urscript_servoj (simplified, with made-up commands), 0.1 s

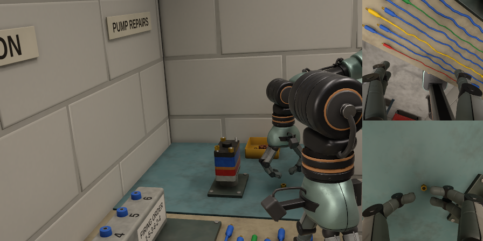R joints -13 24 93 24 -80 2, 341 -374 38, 0 0 -100, 100 -1 0, 25, tips 0 -22 129, 12 21 131, -12 21 131. L joints 24 0 77 0 -101 90, 545 237 163, 0 0 -100, 0 -100 0, 126, tips 0 75 145, 12 -74 147, -12 -74 147. Torso joints 897. Base. Camera 789 687 521, -15 -95 -26, -98 18 -8
right: servoj([-0.2248, 0.4201, 1.6261, 0.4133, -1.3966, 0.0326])
right: rq_move(204)
right: set_thumb([0.000, -0.022, 0.129])
right: set_index([0.012, 0.021, 0.131])
right: set_middle([-0.012, 0.021, 0.131])
left: servoj([0.4198, -0.0009, 1.3460, -0.0024, -1.7659, 1.5708])
left: rq_move(0)
left: set_thumb([0.000, 0.075, 0.145])
left: set_index([0.012, -0.074, 0.147])
left: set_middle([-0.012, -0.074, 0.147])
set_torso([0.897])
set_base([0.000, 0.000, 0.0000])

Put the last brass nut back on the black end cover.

right: servoj([-0.2184, 0.4020, 1.5838, 0.3989, -1.3643, -0.0020])
right: rq_move(203)
right: set_thumb([0.000, -0.022, 0.130])
left: servoj([0.4201, -0.0011, 1.3451, -0.0025, -1.7653, 1.5708])
set_base([0.000, 0.000, -0.0002])
